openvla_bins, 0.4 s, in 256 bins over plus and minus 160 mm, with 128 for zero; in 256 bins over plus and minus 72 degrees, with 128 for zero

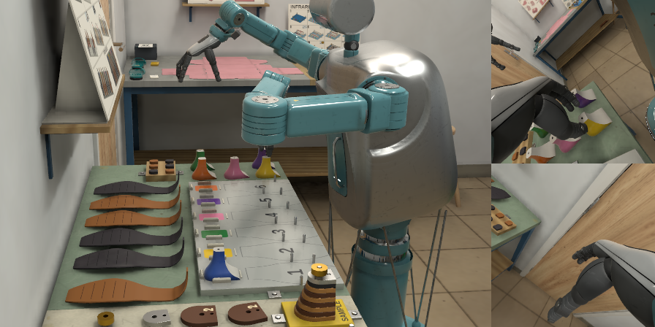R -144 -267 1998, -2 95 32, -99 2 -12, 96, tips 15 -12 123, 24 105 124, 6 106 125. L 58 -41 1749, -2 95 32, 23 32 -92, 35, tips 15 -22 125, 24 -71 125, 7 -72 125. Base. Camera 602, 2 -95 -32

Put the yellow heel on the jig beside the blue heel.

128 128 128 128 128 128 255 128 128 128 128 128 128 128 128 128 128 146 133 128 128 128 93 128 128 128 128 128 128 128 128 128 128 128 128
